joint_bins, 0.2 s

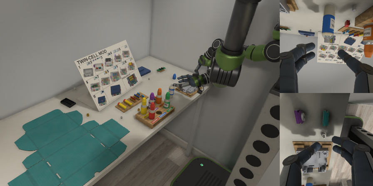R joints 18 -19 99 27 -53 143, 357 -259 880, -10 12 -99, -98 -17 8, 26, tips 0 -22 146, 12 20 146, -12 21 147. L joints -70 0 69 -59 -111 16, 386 2 943, 89 15 -42, -17 99 0, 50, tips 0 34 146, 12 -33 147, -12 -33 147. Torso joints 829. Base. Camera -121 891 1545, 55 -61 -57, -73 -69 3

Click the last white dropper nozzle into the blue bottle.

127 128 127 128 129 129 52 128 128 128 128 128 128 128 128 128 129 128 128 128 129 128 101 128 128 128 128 128 128 128 128 128 128 128 128 128
